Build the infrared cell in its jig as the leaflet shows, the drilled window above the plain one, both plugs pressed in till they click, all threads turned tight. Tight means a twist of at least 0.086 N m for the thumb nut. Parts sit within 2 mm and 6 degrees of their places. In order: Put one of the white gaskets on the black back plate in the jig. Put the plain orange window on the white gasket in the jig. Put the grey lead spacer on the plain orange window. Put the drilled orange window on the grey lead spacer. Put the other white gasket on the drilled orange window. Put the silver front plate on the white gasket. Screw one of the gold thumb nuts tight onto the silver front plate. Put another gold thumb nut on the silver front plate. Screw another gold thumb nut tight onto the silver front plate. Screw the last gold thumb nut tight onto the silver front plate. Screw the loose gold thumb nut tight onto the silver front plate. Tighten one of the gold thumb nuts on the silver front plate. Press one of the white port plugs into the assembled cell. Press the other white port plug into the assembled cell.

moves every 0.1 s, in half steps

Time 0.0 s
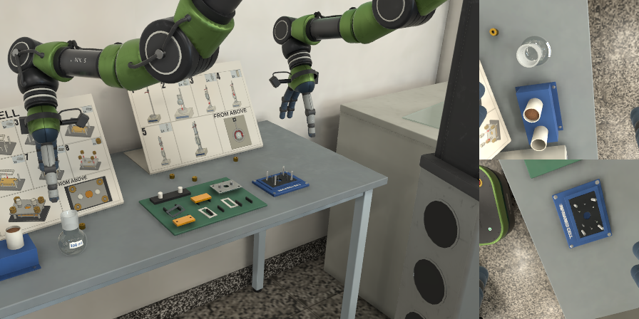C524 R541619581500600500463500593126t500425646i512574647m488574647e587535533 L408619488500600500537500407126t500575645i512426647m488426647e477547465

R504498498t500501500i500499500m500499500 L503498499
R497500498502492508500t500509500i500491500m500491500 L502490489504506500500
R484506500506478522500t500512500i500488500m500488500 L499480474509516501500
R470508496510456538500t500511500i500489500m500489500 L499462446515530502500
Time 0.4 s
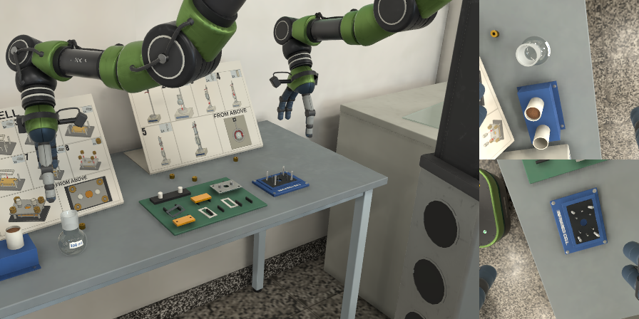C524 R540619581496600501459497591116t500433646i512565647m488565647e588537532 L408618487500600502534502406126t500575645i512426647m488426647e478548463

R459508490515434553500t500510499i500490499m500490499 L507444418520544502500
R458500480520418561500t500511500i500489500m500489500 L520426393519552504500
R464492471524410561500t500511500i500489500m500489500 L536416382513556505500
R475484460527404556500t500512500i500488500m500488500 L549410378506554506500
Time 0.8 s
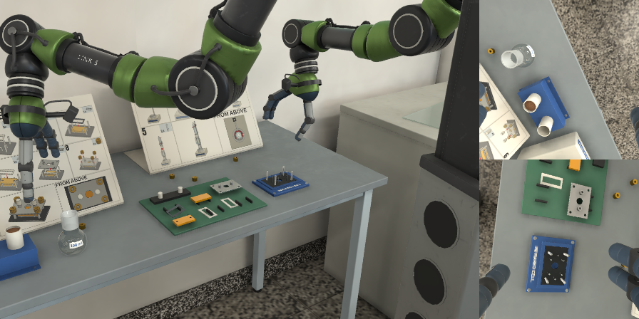C524 R532620579463593502430471565090t500446646i512553647m488553647e594547523 L410607472500599513506513401126t500575645i512426647m488426647e490557452

R487478451530402551500t500511500i500489500m500489500 L560410380501552505500
R502472443532398544500t500511500i500489500m500489500 L570412383494548506500
R517468436533396538500t500511500i500488500m500488500 L576414387490544506500
R532466431537396531500t500512500i500488500m500488500 L583416391486540503500
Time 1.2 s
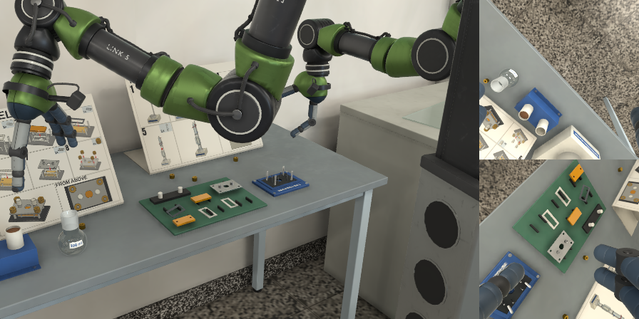C524 R531615568440579485420440501059t500461646i512538647m488538647e604556511 L422590449500599511474511404126t500575645i512426647m488426647e504563444

R548466426538396525500t500512500i500488500m500488500 L587416396484536504500
R562464427543394518500t500512500i500488500m500488500 L582424409483530501500
R575464428545394510500t500512500i500488500m500488500 L571438428483524501500
R587462436549396504500t500508498i500494499m500494499 L549458453488516500500
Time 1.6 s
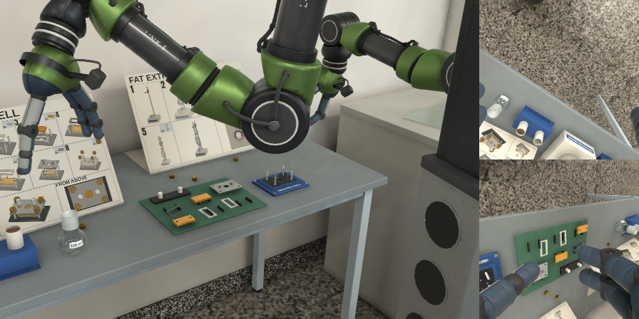C524 R541609556447579469445440441031t500475646i512524647m488524647e615563498 L435578434500600502457501410126t500575645i512426647m488426647e516566440

R598462442550396497500t500504500i500496500m500496500
R606458451553398490500t500506498i500495498m500495498 L511492490
R612452460555400482500t500512496i500490497m500490497
R618442470558404476500t500503499i500497499m500497499
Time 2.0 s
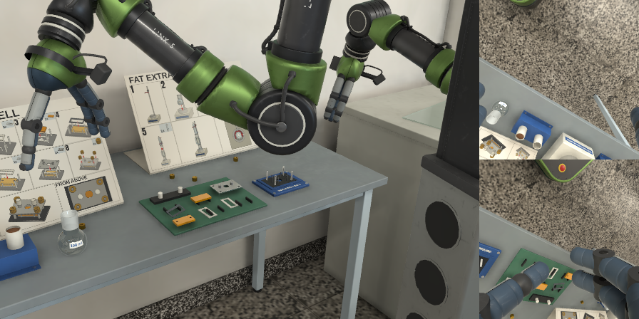C524 R557602548468590470484464408019t500482644i512518645m488518645e626566484 L437577432500600500455500411126t500575645i512426647m488426647e518566439

R623434480560408470500t500505498i500495499m500495499
R614432489555420470500t500493503i500504502m500504502
R596438495547436472500 L503498499
R564456498533458480500
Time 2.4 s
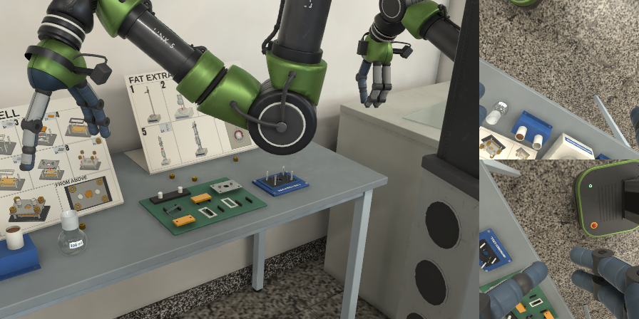C524 R578590546496600495531497405022t500480645i512519646m488519646e637566472 L437577432500600500455500411126t500575645i512426647m488426647e518566439

R535476500t500498501
R513492501506492494500
hold
hold
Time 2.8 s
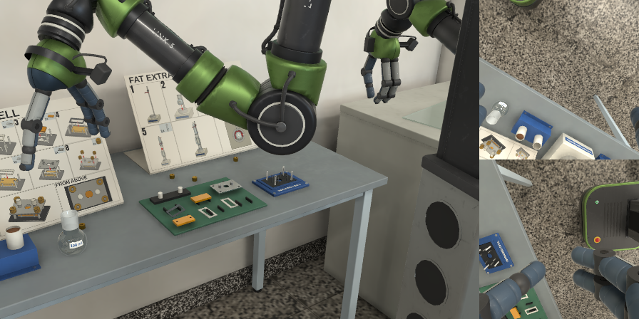C524 R581589547500600500537500407024t500479646i512520646m488520646e639566469 L437577432500600500455500411126t500575645i512426647m488426647e518566439

hold
hold
hold
R503498495 L505498496
hold
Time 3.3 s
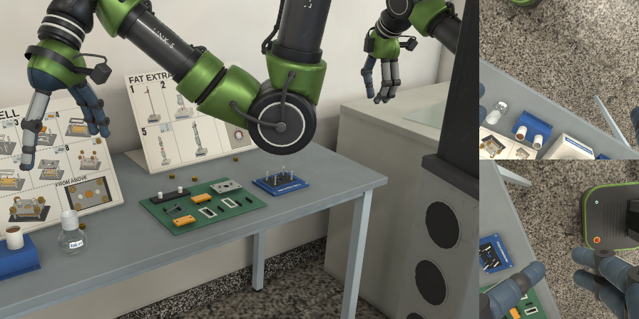C524 R581589546500600500537500407024t500479646i512520646m488520646e639566469 L437577432500600500455500411126t500575645i512426647m488426647e518566439

hold
R504500498 L504498498
hold
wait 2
B503499502
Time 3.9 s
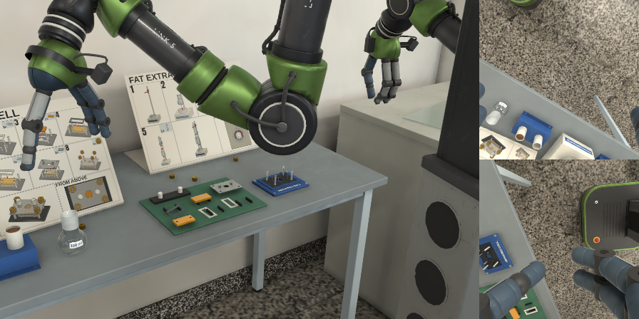C524 R581589546500600500537500407024t500479646i512520646m488520646e639566469 L437576432500600500455500411126t500575645i512426647m488426647e518566439

B511497506
L502498501 B522494512
B533492518
B543489524
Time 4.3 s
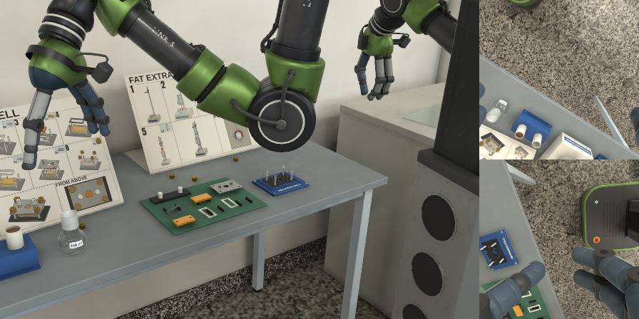C524 R578588551500600501539501408024t500479646i512520646m488520646e637565479 L437576433500600501458501409126t500575645i512426647m488426647e517566446

B551488528
B556487531
B558486532
B558486532
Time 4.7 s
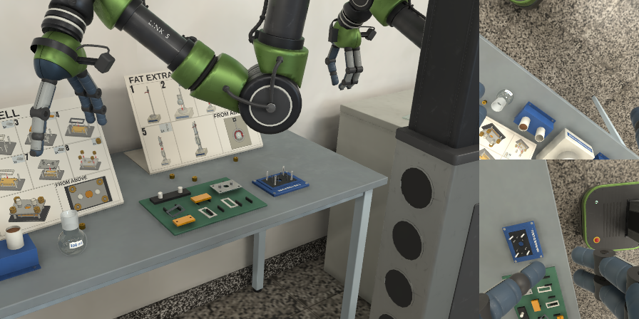C524 R563589577500600500548500412024t500479646i512520646m488520646e630566507 L434576446500600500466500406126t500575645i512426647m488426647e513566463

B556487531
B552488529
B546489526
B538490521
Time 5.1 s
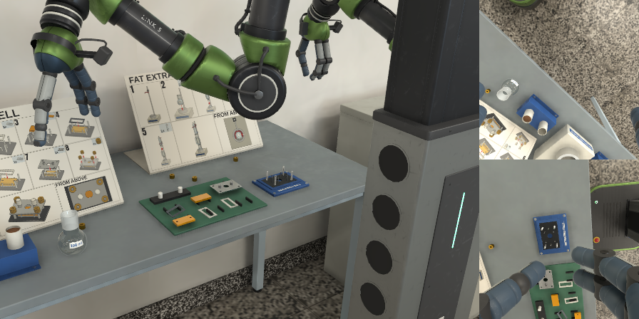C524 R547589597500600500555500417024t500479646i512520646m488520646e620565533 L430576456500600500475500403126t500575645i512426647m488426647e508566479

B528493516
B517496510
hold
hold
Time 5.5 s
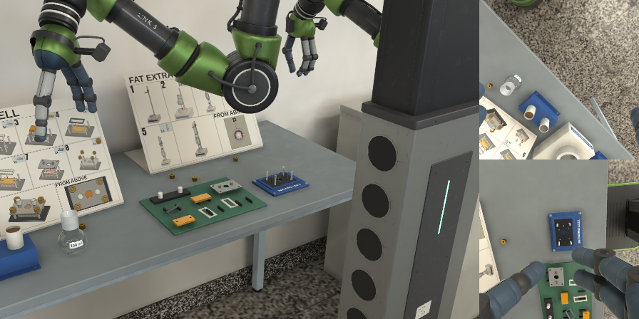C524 R541589605500600500558500419024t500479646i512520646m488520646e617565542 L428576459500600500478500402126t500575645i512426647m488426647e506566485

hold
hold
hold
hold
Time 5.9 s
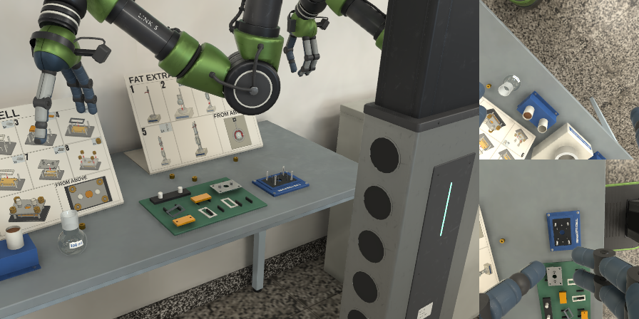C524 R542588603500600500558500419024t500479646i512520646m488520646e616565542 L429576458500600500478500402126t500575645i512426647m488426647e505566485

hold
hold
hold
hold
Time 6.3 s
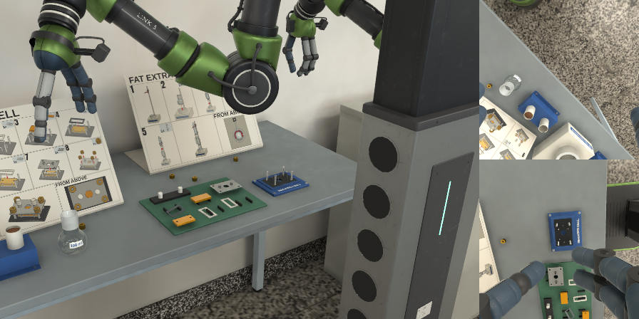C524 R541589604500600500558500418024t500479646i512520646m488520646e616565542 L428576459500600500478500402126t500575645i512426647m488426647e505566485

R504502498 L504502498
R502512501e500512500 L502510501e500512500
R502524501e500526500 L502524501e500526500
R502538501e499540502 L502536501e498540499
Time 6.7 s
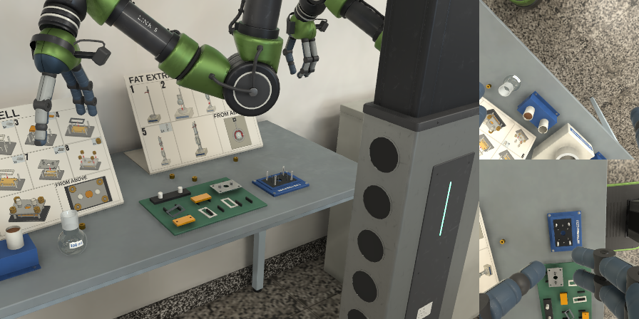C524 R541590603500600500558500418024t500479646i512520646m488520646e616567542 L429578458500600500478500402126t500575645i512426647m488426647e506567485

R503548499e500548500 L503548499e500548500
R503560499e504552498 L503558499e504552500
R503564499e504552498 L503564499e506554501
R503560499e503552499 L503560499e504554500
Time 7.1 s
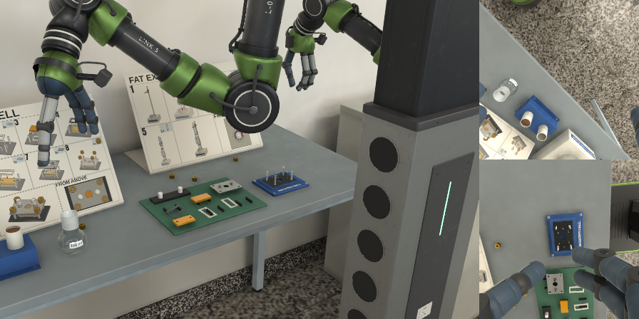C524 R541600604500600500558500418024t500479646i512520646m488520646e617576542 L429588458500600500478500402126t500575645i512426647m488426647e506576485

R503554499e500552500 L503554499e502552501
R503552499e500552500 L503550499e500552500
R501548498e500552500 L503548499e498552499
R501550498e500552500 L501550498e500552500
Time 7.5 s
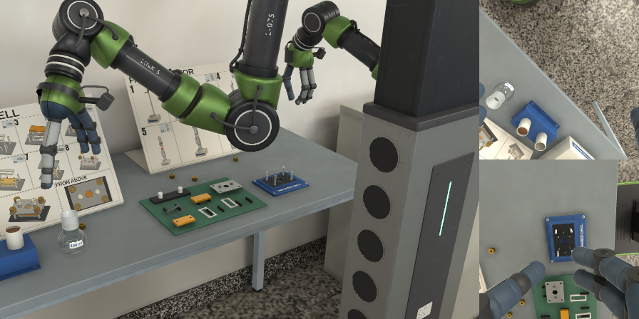C524 R541610604500600500558500418024t500479646i512520646m488520646e617585542 L429597459500600500478500402126t500575645i512426647m488426647e506585485

R503548499e500552500 L501548498e498552499
R503550499e500552500 L501550498e500552500
R503552499e500552500 L503550499e500552500
R503552499e500552500 L503552499e502552501
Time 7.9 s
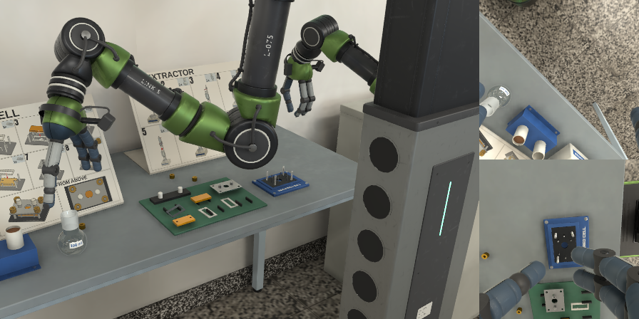C524 R541617604500600500558500418024t500479646i512520646m488520646e617593542 L429605458500600500478500402126t500575645i512426647m488426647e506594485

R503550499e500552500 L503548499e500552500
R503550499e500552500 L503550499e500552500
R503548499e500552500 L503548499e500552500
R503550499e500552500 L503550499e500552500
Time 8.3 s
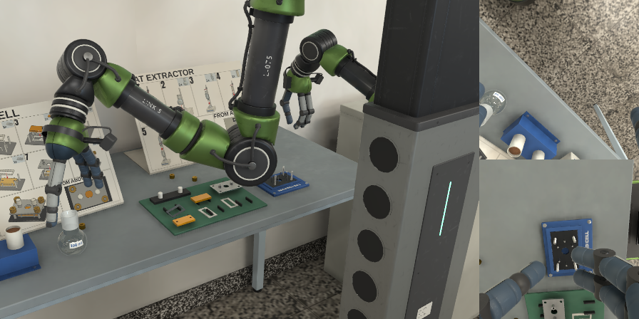C524 R542627604500600500558500419024t500479646i512520646m488520646e617602542 L429615458500600500478500402126t500575645i512426647m488426647e506603485

R501550498e500552500 L503550499e500552500
R501550498e499552502 L503550499e500552500
R501548498e499552502 L503546499e498552499
R503540499e496552502 L503540499e494552499
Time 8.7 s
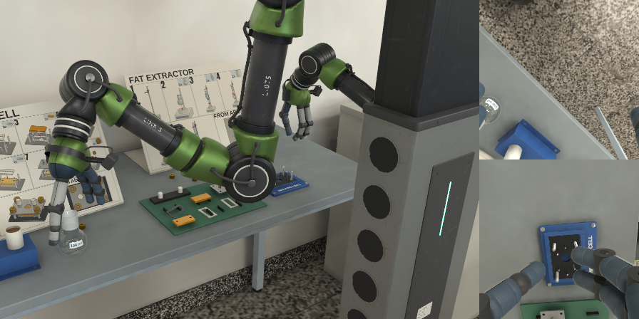C524 R541636603500600500558500418024t500479646i512520646m488520646e617611542 L429624458500600500478500402126t500575645i512426647m488426647e506612485

R503530499e496544502 L501528498e491542499
L501516498
hold
hold
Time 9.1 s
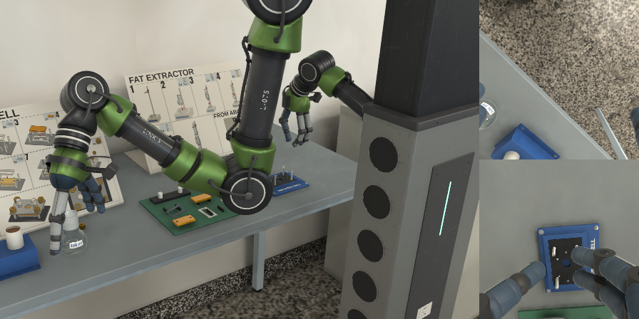C524 R541640603500600500558500419024t500479646i512520646m488520646e616617542 L429628458500600500478500402126t500575645i512426647m488426647e505617485

R503502499
L503498499
L503494499
Re505486496 L503486499e502488501
Re508476495 L503480499e502478501
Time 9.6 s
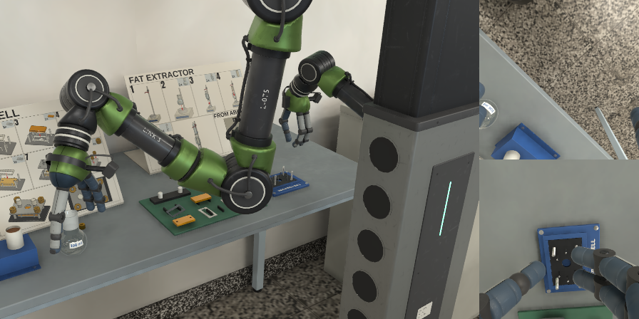C524 R541640603500600500558500419024t500479646i512520646m488520646e616616542 L429626458500600500478500402126t500575645i512426647m488426647e505617485

R503502499e510468492 L503472499e503470499
Re511464493 L503468499e502466501
R503502499e512460491 L503462499e500462500
Re512454491 L503456499e500456500
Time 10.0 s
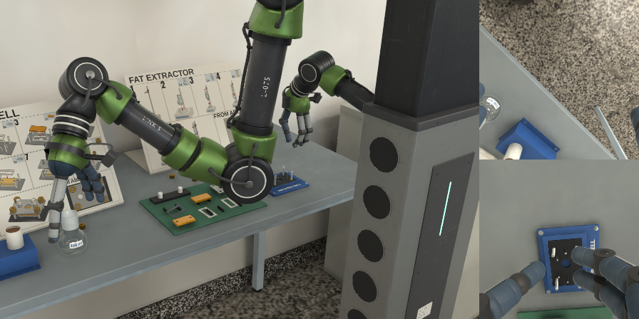C524 R542640603500600500558500419024t500479646i512520646m488520646e618611541 L429621458500600500478500402126t500575645i512426647m488426647e505611485

Re512450491 L503452499e502452501
Re511446493 L503450499e500450500
Re511446493 L503448499e500448500
Re509446493 L503446499e498448499
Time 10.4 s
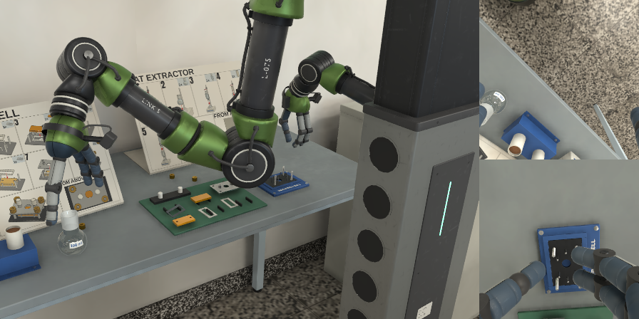C524 R542640604500600500558500419024t500479646i512520646m488520646e620602539 L429612458500600500478500402126t500575645i512426647m488426647e505603485

Re509446493 L503444499e498448499
Re508446495 L500444500e498448499
Re505446496 L500446500e498448499
Re504446498 L501448498e500448500
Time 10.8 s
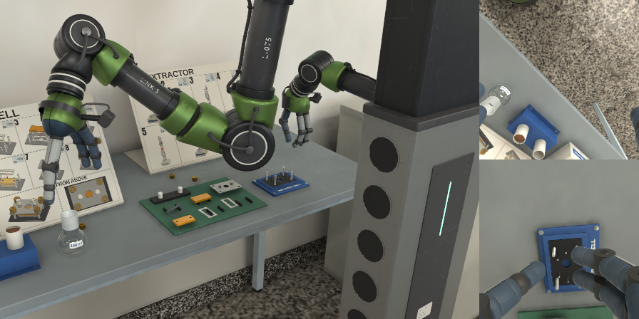C524 R541640604500600500558500418024t500479646i512520646m488520646e621592539 L429603458500600500478500402126t500575645i512426647m488426647e505594485

Re504446498 L503450499e503448499
Re503450499 L503454499e504450500
R503498499e501456498 L503460499e503456499
Re500464500 L503466499e502464501
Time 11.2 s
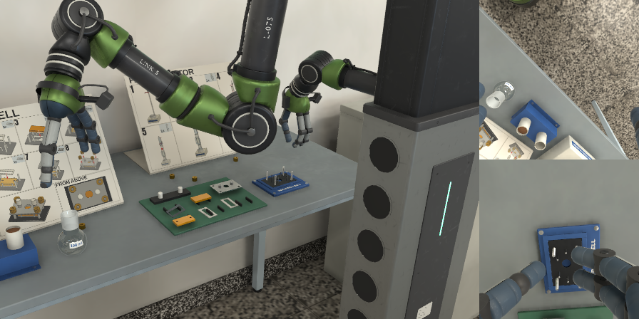C524 R541640604500600500558500419024t500479646i512520646m488520646e621584538 L429596458500600500478500402126t500575645i512426647m488426647e505585485

Re500472500 L503472499e500472500
L503476499e500478500
L503482499e500486500
hold
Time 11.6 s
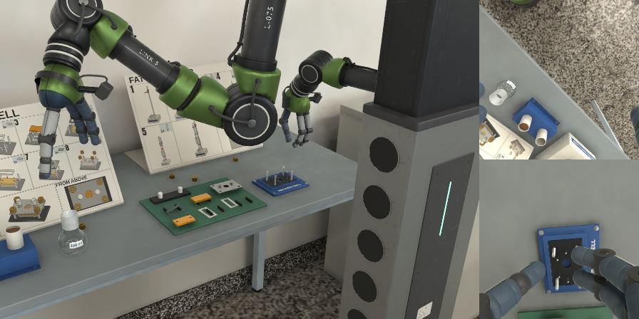C524 R542640604500600500558500419024t500479646i512520646m488520646e621580538 L429592458500600500478500402126t500575645i512426647m488426647e505581485

hold
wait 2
R503498499 B500500501
R507498500500502500500 B500500503
R511498502 B500499506
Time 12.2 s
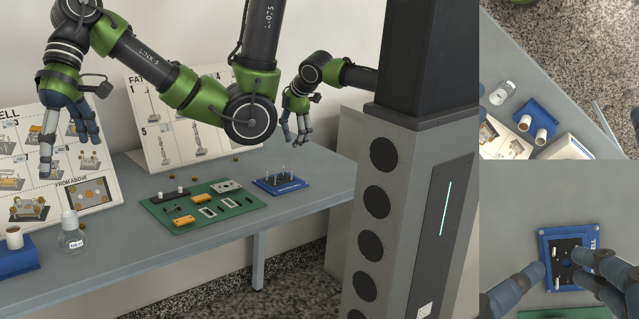C524 R541640604500600500558500419024t500479646i512520646m488520646e621579538 L429591458500600500478500402126t500575645i512426647m488426647e505581485

R515498502500504500500 B500499509
R519498504500506500500 B500499512
R522498506500506500500 B500499514
R524498507500508500500 B499499515
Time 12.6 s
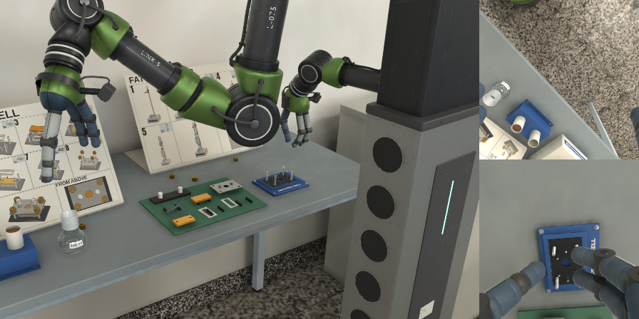C524 R541640603500600500558500419024t500479646i512520646m488520646e621579539 L430591454500600500481500402126t500575645i512426647m488426647e506581483

R528500507500508500500 B499499517
R533500508500510500500 B499499519
R535500507500510500500 B500498521
R536498510500510500500 B500498522
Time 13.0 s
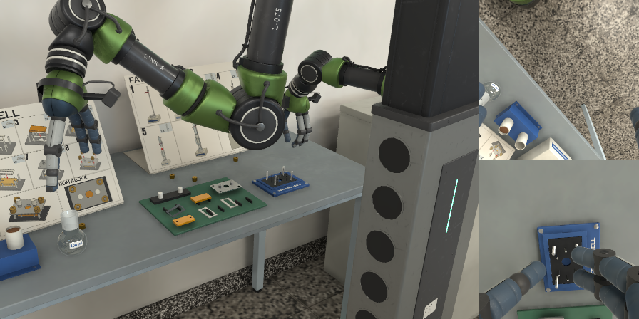C524 R541640603500600500558500419024t500479646i512520646m488520646e621578539 L434591447500600500486500401126t500575645i512426647m488426647e508581479

R536498510500510500500 B500498523
R538498511500512500500 B499498524
R539500509502512501500 B499498524
R539500509502512501500 B499499524
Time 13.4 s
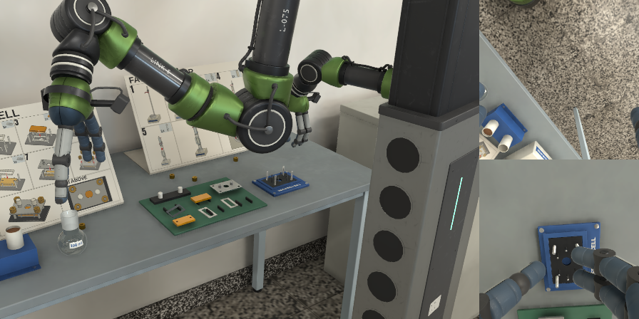C524 R541640603500600500559500419024t500479646i512520646m488520646e622577540 L439591437500600500494500400126t500575645i512426647m488426647e511581475

R539500509500512500500 B499499523
R536500510500512500500 B499498523
R536500510501510498500 B500498522
R533498511501510498500 B500498520
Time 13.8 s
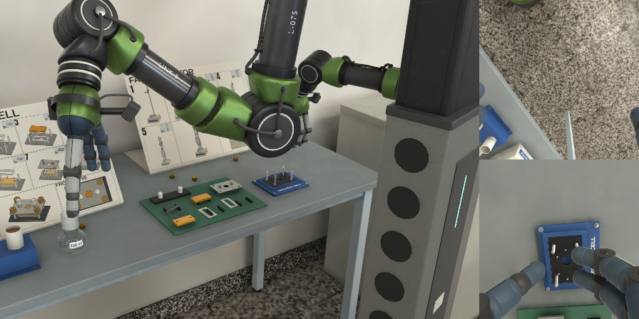C524 R541640603500600500559500419024t500479646i512520646m488520646e621576540 L444591428500600500500500400126t500575645i512426647m488426647e513581471

R532500510500510500500 B500499519
R530500508500510500500 B499499517
R526500506500508500500 B499499515
R522498506500506500500 B500499513
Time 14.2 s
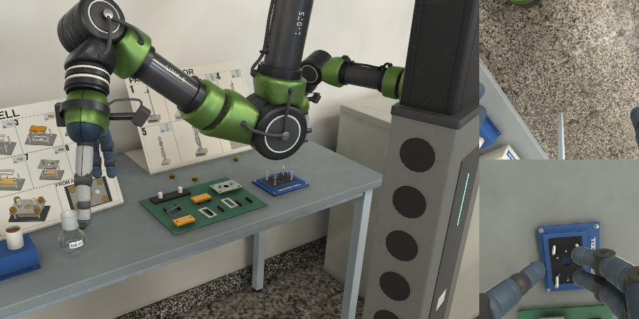C524 R541640603500600500558500419024t500479646i512520646m488520646e621575539 L449591421500600500506500400126t500575645i512426647m488426647e516581468

R520498505500504500500 B500499511
R516500505500504500500 B500499508
R510500503 B500499505
R506500501 B500500503
